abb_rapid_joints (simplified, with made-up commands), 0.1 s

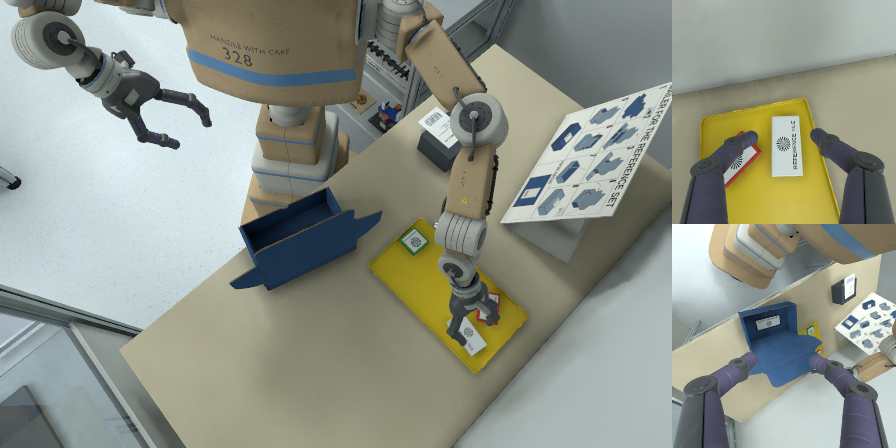R joints 139 17 -102 78 -68 60 56, 377 -58 1229, -7 48 -87, -40 79 47, 60, tips 0 -39 146, 0 38 147. L joints 96 40 -124 56 -49 -11 -118, 580 550 877, 42 39 -82, 67 -74 -1, 60, tips 0 39 146, 0 -38 147. Torso joints 490. Base. Camera 755 271 1860, -36 -7 -93, -16 99 -1
T_ROB_R: MoveAbsJ [139.4,16.8,-101.8,77.6,-68.5,59.5,55.8], v10, fine, tool0;
T_ROB_R: g_MoveTo 60.0;
T_ROB_R: Set_thumb [0.0,-38.7,146.1];
T_ROB_R: Set_index [0.0,37.9,146.6];
T_ROB_L: MoveAbsJ [95.7,40.0,-124.0,55.6,-49.1,-11.2,-117.6], v10, fine, tool0;
T_ROB_L: g_MoveTo 60.4;
T_ROB_L: Set_thumb [0.0,38.7,146.0];
T_ROB_L: Set_index [0.0,-38.2,146.7];
Set_torso [489.8];
Set_base [0.0,0.0,0.0];

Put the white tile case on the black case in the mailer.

T_ROB_R: MoveAbsJ [139.4,16.8,-101.7,77.8,-68.5,59.5,55.9], v10, fine, tool0;
T_ROB_R: g_MoveTo 59.9;
T_ROB_R: Set_thumb [0.0,-39.2,145.9];
T_ROB_R: Set_index [0.0,38.6,146.5];
T_ROB_L: MoveAbsJ [90.8,38.5,-124.1,52.4,-44.9,-11.3,-117.5], v200, fine, tool0;
T_ROB_L: g_MoveTo 60.5;
T_ROB_L: Set_thumb [0.0,38.9,146.0];
T_ROB_L: Set_index [0.0,-38.0,146.6];
